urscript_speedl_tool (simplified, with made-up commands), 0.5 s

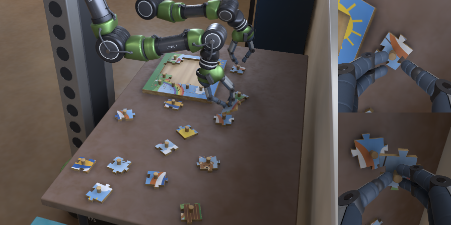R 194 758 1138, 50 85 -13, 86 -51 -7, 5, tips 0 -11 146, 12 11 146, -12 12 147. L 301 793 1518, 0 100 0, 99 0 12, 18, tips 0 18 146, 12 -17 147, -12 -17 147. Base. Camera 852, 0 58 82, 100 0 0

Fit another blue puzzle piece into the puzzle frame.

right: speedl(in_tool([0.230, -0.211, -0.086, 0.71, -0.27, 1.54]), a=5)
right: rq_move(250)
right: set_thumb([0.000, 0.000, 0.000])
right: set_index([0.000, 0.000, 0.000])
right: set_middle([0.000, 0.000, 0.000])
left: speedl(in_tool([0.000, 0.000, 0.000, 0.00, 0.00, 0.00]), a=5)
left: rq_move(218)
left: set_thumb([0.000, 0.000, 0.000])
left: set_index([0.000, 0.000, 0.000])
left: set_middle([0.000, 0.000, 0.000])
set_base([0.000, 0.000, 0.000])
